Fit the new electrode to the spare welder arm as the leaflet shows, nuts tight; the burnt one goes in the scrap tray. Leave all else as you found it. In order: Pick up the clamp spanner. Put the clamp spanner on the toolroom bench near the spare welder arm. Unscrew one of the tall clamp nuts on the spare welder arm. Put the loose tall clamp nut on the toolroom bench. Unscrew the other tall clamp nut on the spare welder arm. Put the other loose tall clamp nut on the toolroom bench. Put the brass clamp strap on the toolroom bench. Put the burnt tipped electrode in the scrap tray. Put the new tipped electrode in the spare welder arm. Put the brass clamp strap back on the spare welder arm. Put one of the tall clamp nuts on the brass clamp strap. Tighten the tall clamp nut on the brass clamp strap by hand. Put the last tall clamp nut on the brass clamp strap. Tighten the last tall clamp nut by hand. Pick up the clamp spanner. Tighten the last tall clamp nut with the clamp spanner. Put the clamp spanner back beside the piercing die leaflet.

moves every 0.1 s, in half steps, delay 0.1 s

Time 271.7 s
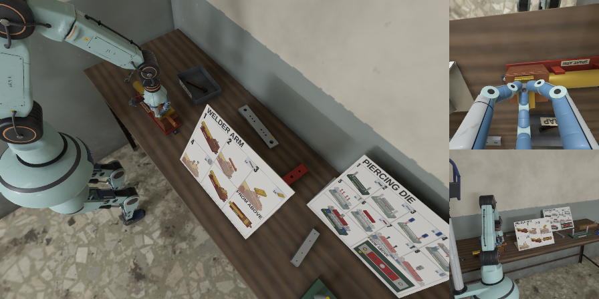C561 R443703412500600500512500599008t500488647i511506646m490505646e382583389

R499500503500616500500
R499500503500614500500
R499500503500616500500
R499500504500616500500
R499498504500616500500
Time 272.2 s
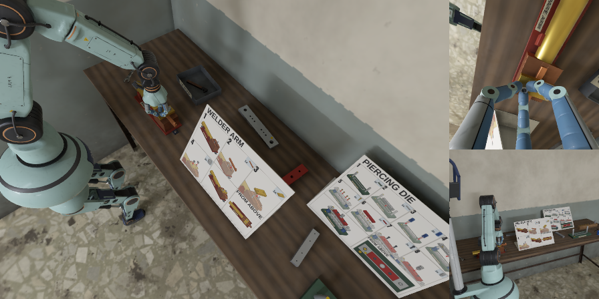C561 R443703412500600500594500535008t500488647i511507646m490505646e382583389

R501498504500618500500i491492494m513493492
R501500504500618500500
R501500504499618498500
R501498504497618499500
R501498504500616500500
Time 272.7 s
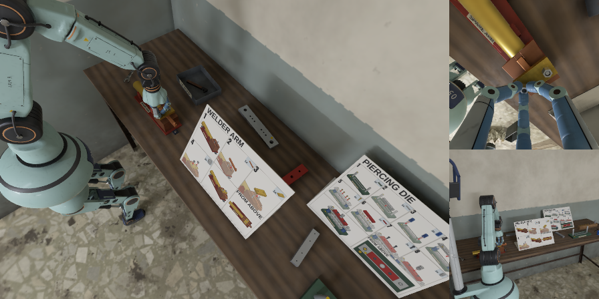C561 R443703412500600500581500441008t500488647i510507646m489505647e382583389

R501500504500616500500
R503498501499616498500
R503498501499618498500
R503498501499616498500
R503498501500616500500
